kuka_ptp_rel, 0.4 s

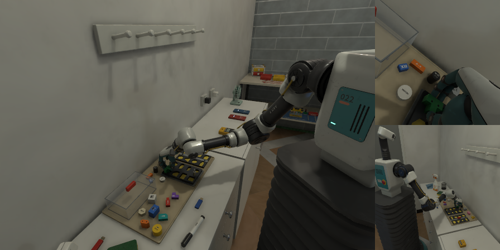R joints -1 33 88 5 -62 50, 425 -500 865, 0 -1 -100, 73 -69 0, 23, tips 15 28 124, 24 66 125, 6 66 125, -10 43 56, -22 42 51. Torso joints 456. Base. Camera 545 267 1487, -26 -86 -45, -95 30 -3

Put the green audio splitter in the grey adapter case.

PTP_REL {A1 0.15, A2 -0.65, A3 -1.14, A4 -0.58, A5 1.00, A6 -0.14}
GRIP(8.6)
